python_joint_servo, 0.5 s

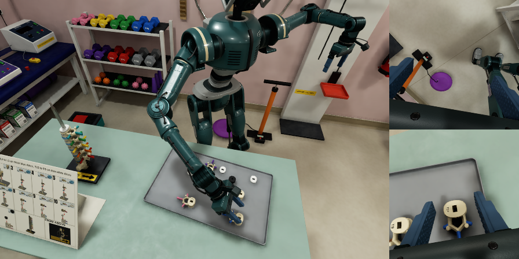R joints 49 52 -61 65 103 -41 127, 610 -339 80, 53 45 -72, 68 -73 4, 56. L joints 62 104 -51 117 101 -97 16, 294 469 313, 1 0 -100, 0 -100 0, 110. Torso joints 444. Base. Camera 820 -665 840, -61 36 -70, 49 87 2
right.servo_j([0.859, 0.899, -1.068, 1.127, 1.800, -0.717, 2.217])
right.gripper.move(0.056)
left.servo_j([1.086, 1.823, -0.893, 2.051, 1.769, -1.689, 0.285])
left.gripper.move(0.110)
torso.move(0.444)
base.move(0.000, 0.000, 0.000)

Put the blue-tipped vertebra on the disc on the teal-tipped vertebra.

right.servo_j([0.856, 0.884, -1.065, 1.124, 1.805, -0.700, 2.265])
